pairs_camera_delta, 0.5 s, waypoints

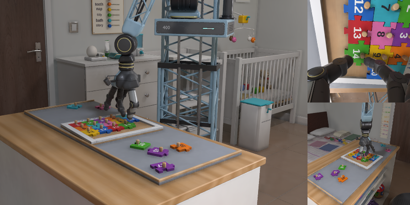R -111 41 1544, -1 97 23, -60 -19 78, 22, tips 0 -24 176, 30 111 168, 0 21 178, -30 114 166. Base. Camera 480, 1 -97 -24

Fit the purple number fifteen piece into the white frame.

position x=+82 y=+24 z=-172 rotation rx=+0.5 ry=-6.6 rz=-1.8 grip=+1 thumb thumb_x=+0 thumb_y=-1 thumb_z=+0 index index_x=+0 index_y=+14 index_z=-11 middle middle_x=+0 middle_y=+0 middle_z=+0 ring ring_x=+0 ring_y=+10 ring_z=-9 | base forward=+0 left=+0 turn_left=+0.0
